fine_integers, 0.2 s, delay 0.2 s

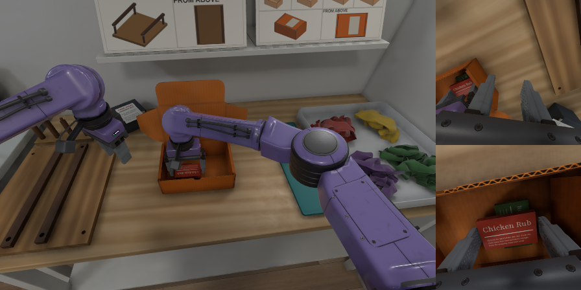R 562 39 848, 0 0 -100, 2 100 0, 93. L 526 208 990, 9 0 -100, 59 81 5, 43. Base. Head -7 46. Camera 130 -9 1399, 69 -9 -72, -12 -99 0
56170,3938,84835,-315,-31400,75,9293,52578,20834,99043,9516,29047,351,4267,0,0,0,-1219,7977

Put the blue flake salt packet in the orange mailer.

56156,2706,92246,-37,-31405,58,7059,52570,20796,99060,9516,29048,359,4267,1,0,-1,-1239,7984
